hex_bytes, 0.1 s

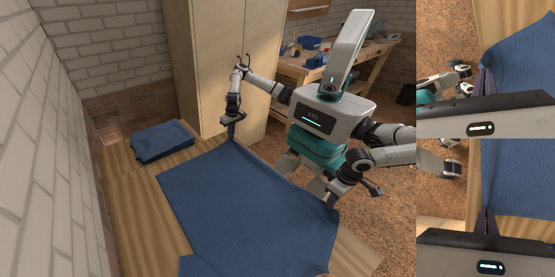R 101 698 857, 0 100 -1, -85 -1 -53, 3. L 452 698 408, 0 100 -1, -85 -1 -52, 4. Base. Camera 743, -3 63 78, 100 5 0

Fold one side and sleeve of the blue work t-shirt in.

80078A7E5800800800FFF7FC78A7DE800800800F95800800800
